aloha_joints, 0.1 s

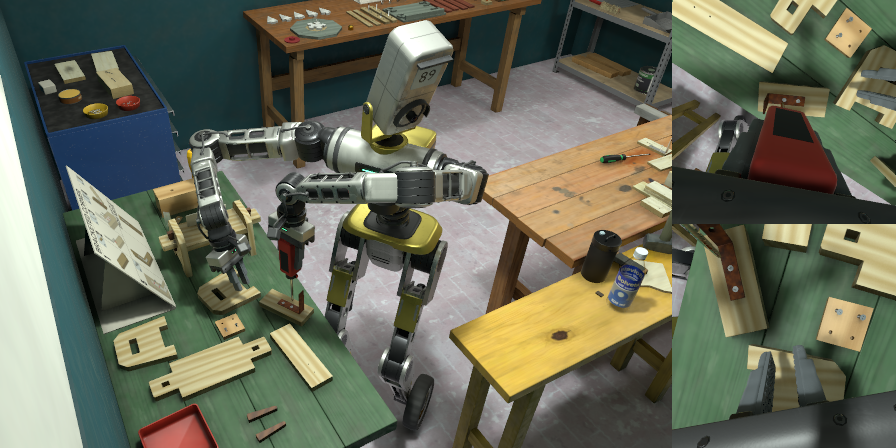R joints 73 69 -81 112 94 -72 -45, 398 -248 906, 3 31 -95, 100 -9 0, 20. L joints 118 -7 -106 88 115 -72 76, 360 -116 1013, 8 -2 -100, -21 -98 0, 42. Torso joints 409. Base. Camera 1275 452 1988, -70 -34 -63, -45 90 1
[2.062, -0.130, -1.857, 1.537, 2.012, -1.254, 1.325, 0.38, 1.274, 1.210, -1.419, 1.961, 1.647, -1.264, -0.777, 0.18, 0.409, 0.000, 0.000, 0.000]

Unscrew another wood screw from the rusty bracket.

[2.052, -0.131, -1.869, 1.549, 1.999, -1.235, 1.334, 0.29, 1.274, 1.210, -1.419, 1.963, 1.647, -1.264, -0.776, 0.18, 0.409, 0.000, 0.000, 0.000]
